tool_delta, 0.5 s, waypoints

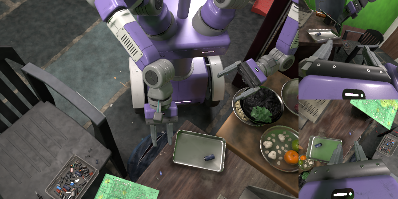R 42 858 295, 6 80 -60, -99 0 -11, 37. L 281 874 498, -88 7 -47, -48 -12 87, 94. Camera 1739, 0 89 45, 100 0 0

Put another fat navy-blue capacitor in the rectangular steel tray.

R423670556484498520500 L500500500
